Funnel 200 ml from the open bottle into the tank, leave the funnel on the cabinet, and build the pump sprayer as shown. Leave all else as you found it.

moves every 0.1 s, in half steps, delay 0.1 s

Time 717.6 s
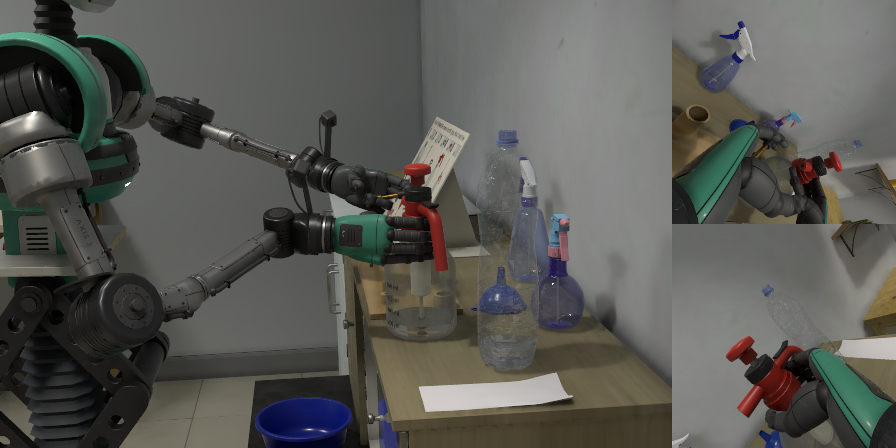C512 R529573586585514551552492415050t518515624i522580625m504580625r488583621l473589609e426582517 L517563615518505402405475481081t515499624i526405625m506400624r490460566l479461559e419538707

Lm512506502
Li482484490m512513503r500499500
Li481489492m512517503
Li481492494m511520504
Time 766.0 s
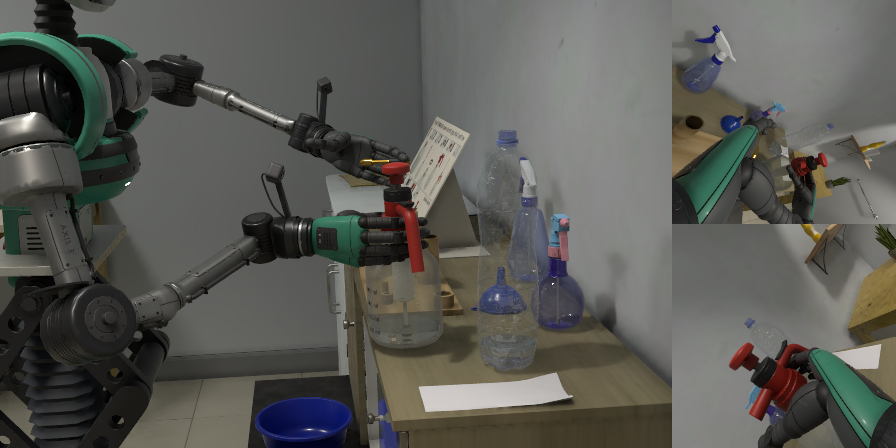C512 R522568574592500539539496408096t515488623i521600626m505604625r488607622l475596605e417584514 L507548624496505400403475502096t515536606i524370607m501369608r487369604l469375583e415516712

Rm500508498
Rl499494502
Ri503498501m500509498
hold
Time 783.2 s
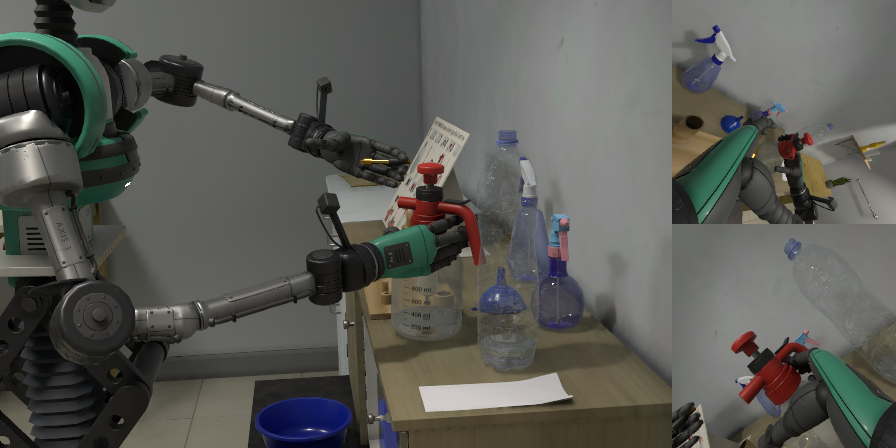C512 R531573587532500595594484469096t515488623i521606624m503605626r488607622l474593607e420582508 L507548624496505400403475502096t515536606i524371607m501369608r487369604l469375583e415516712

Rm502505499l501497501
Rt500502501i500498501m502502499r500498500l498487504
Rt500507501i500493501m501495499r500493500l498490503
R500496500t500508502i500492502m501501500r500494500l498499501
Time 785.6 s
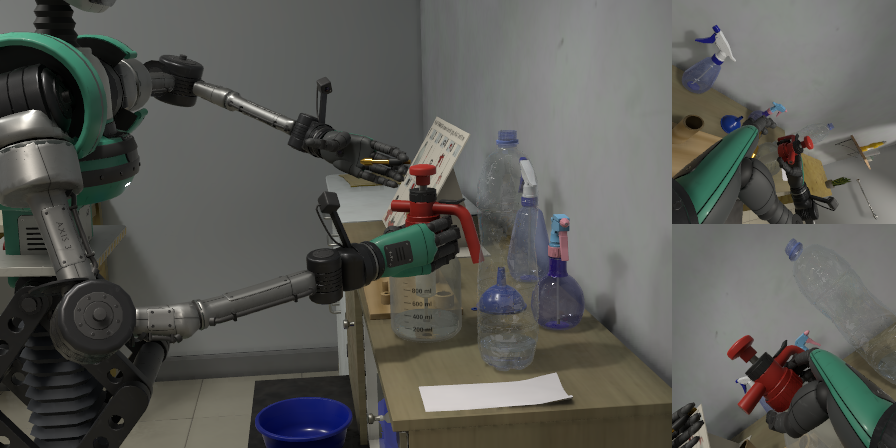C512 R531573587532500595594483469051t516514624i521581626m504580625r488581622l473591608e421581508 L507548624496505400403475502096t515536606i524370607m501369607r487369604l469375583e415516712

Rt499485500i500514500m500514500r500514500l499511495 Lm523512505
Rt499485500i500513500m500514500r500513500
Rl500503498
Rm500506500l500499501 Li475497492
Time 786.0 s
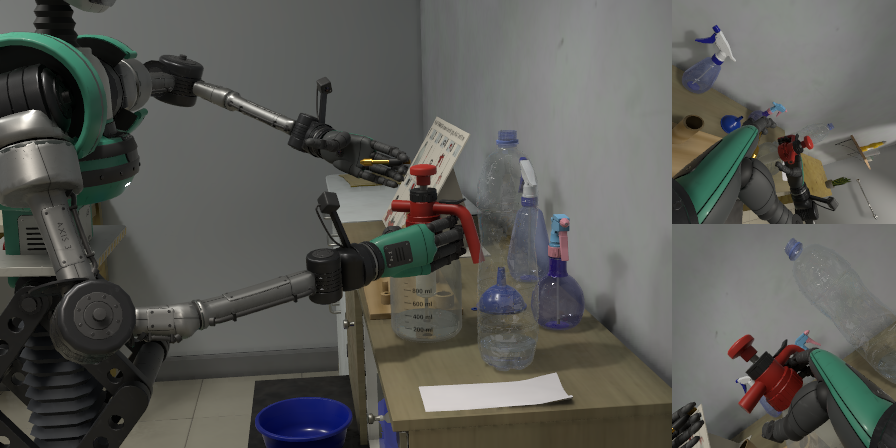C512 R531573587532500595594484469082t515498624i521597626m504595625r488596622l472604603e420581508 L507548624496505400403475502096t515536606i524369607m501369608r487369604l469375583e415516712

Rl500498501
Rm500503500l500497502 Lm522513505
Rl500497502 Li476497491
Rl500497502
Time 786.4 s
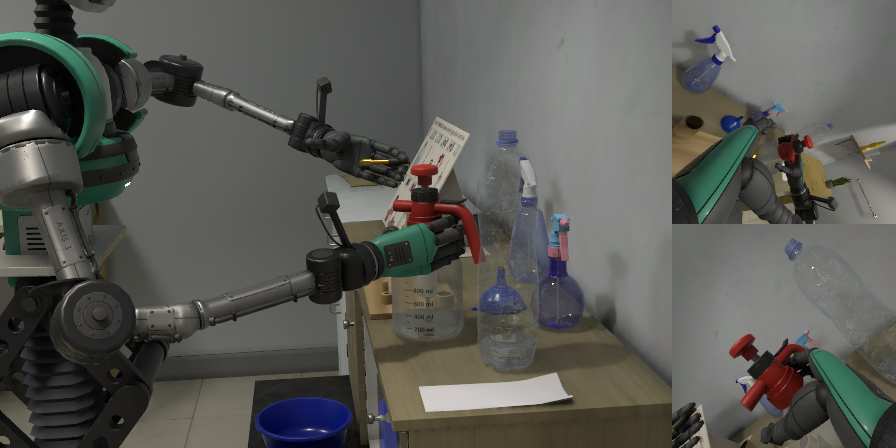C512 R531573587532500595594484469087t515496624i521598626m504598626r488598622l472601604e420581508 L507548624496505400403475502096t515536606i524370608m501369608r487369604l469375583e415516712

Rm500502499
hold
hold
Li476495490m522512504
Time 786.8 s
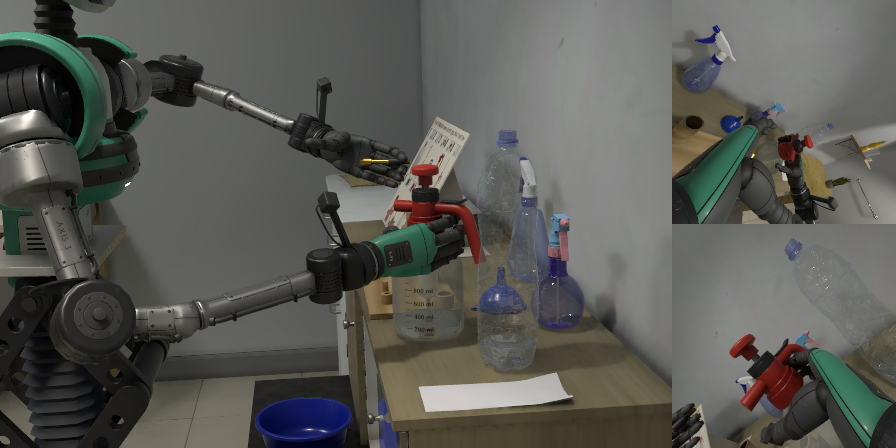C512 R531573587532500595594484469087t515496624i521598626m504598625r488598622l473599605e420581508 L507548624496505400403475502096t515536606i524371608m501370608r487369604l469375583e415516712

Rl499500500 Li476494490
hold
Rm500503500
hold
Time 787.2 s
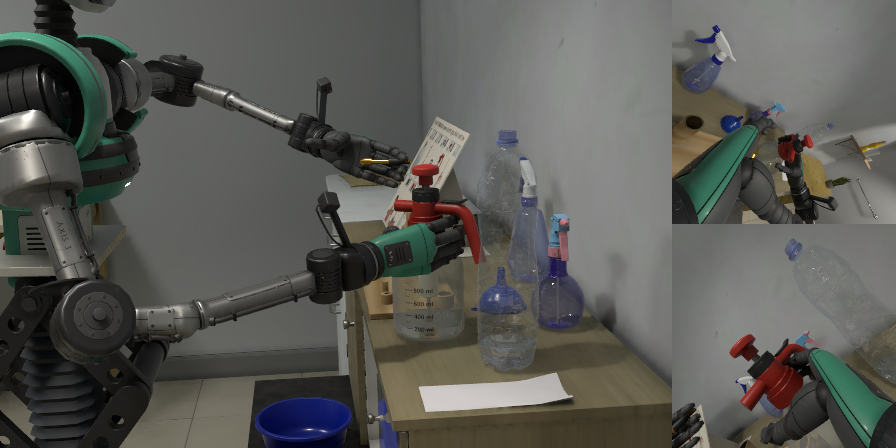C512 R531573587532500595594483469087t515496624i521598626m504598625r488598622l472598606e420581508 L507548624496505400403475502096t515536606i524370607m501370608r487369604l469375583e415516712

hold
hold
Lm522511504
hold
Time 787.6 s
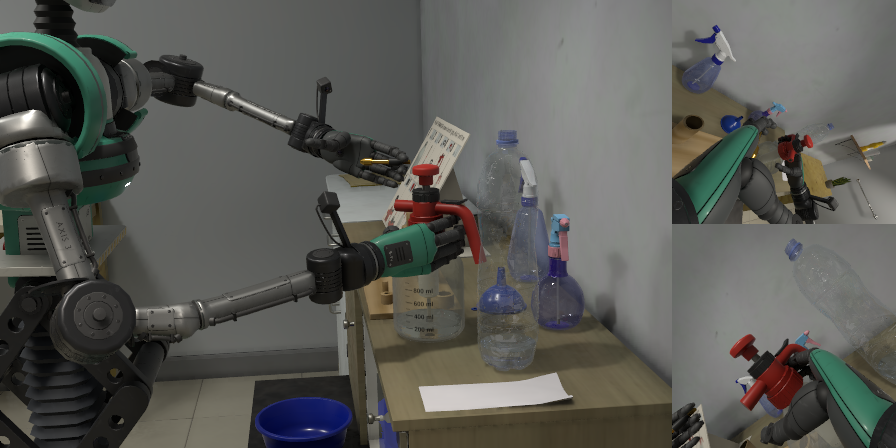C512 R531573587532500595594483469087t515496624i521598626m504598625r488598622l472598606e420581508 L507548624496505400403475502096t515536606i524370607m501370608r487369604l469375583e415516712

R502500498
Rm501502499
hold
Rl499501499
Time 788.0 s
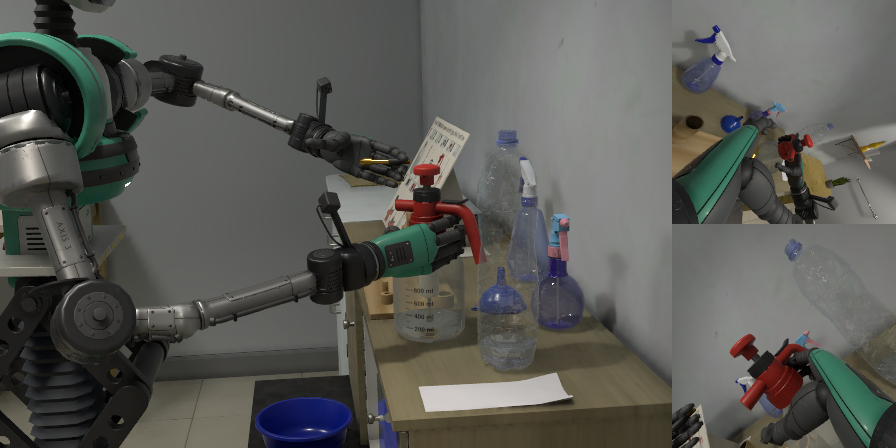C512 R532573587532500595594483469087t515496624i521598626m504598625r488598622l473598606e421581508 L507548624496505400403475502096t515536606i524370607m501370608r487369604l469375583e415516712

Lm522511503
R496498494
R494498486l498502499
R493498480
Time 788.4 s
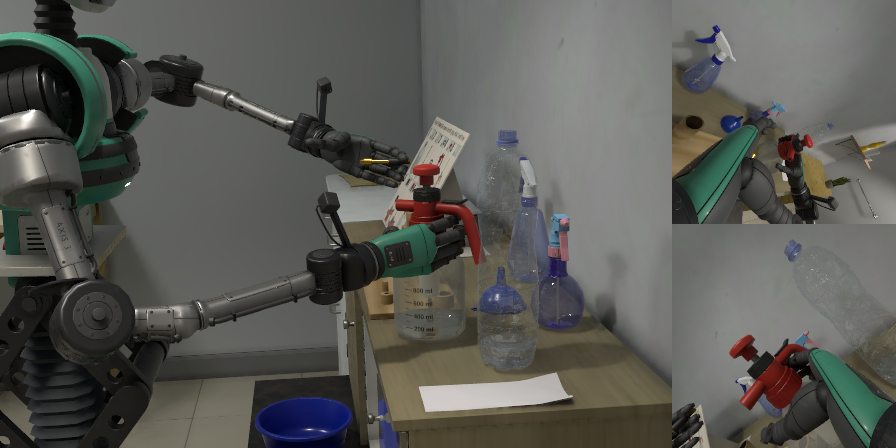C512 R531573586532500595594483469087t515496624i521598626m504598625r488598622l473597606e420581508 L507548624496505400403475502096t515536606i524370607m501370607r487369604l469375583e415516712

R493498478
R493498478l500502499
R493500480m500501500
R493500480
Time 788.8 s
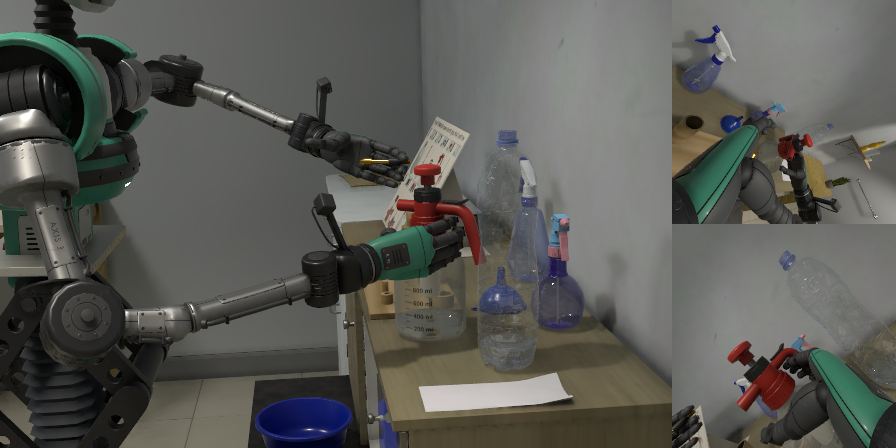C512 R530573582532500595594484469088t515496624i521598626m504599625r488598622l472597606e418581505 L507548624496505400403475502096t515536606i524370607m501370607r487369604l469375583e415516712

R493500480m500499501 Lm522511505
R493498480
R491498482
R494498486m500499500
